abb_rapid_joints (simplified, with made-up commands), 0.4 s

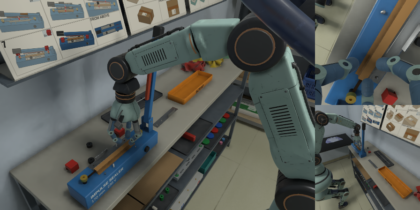R joints -7 13 95 4 61 6, 465 77 955, -1 8 -100, 100 -2 -1, 28, tips 0 -22 147, 19 11 147, -20 11 147. Torso joints 165. Base. Camera 51 494 1489, 47 -68 -57, -82 -58 1
MoveAbsJ [-6.9,13.0,94.6,4.0,61.4,5.9], v10, fine, tool0;
g_MoveTo 28.2;
Set_thumb [0.0,-22.0,146.6];
Set_index [18.5,11.4,146.8];
Set_middle [-19.5,11.4,147.0];
Set_torso [165.2];
Set_base [0.0,0.0,0.0];

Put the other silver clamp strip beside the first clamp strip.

MoveAbsJ [-14.1,22.0,80.9,-2.5,66.1,15.8], v200, fine, tool0;
Set_index [18.6,11.4,146.8];
Set_middle [-19.9,11.2,146.9];
Set_base [-0.1,0.0,0.0];
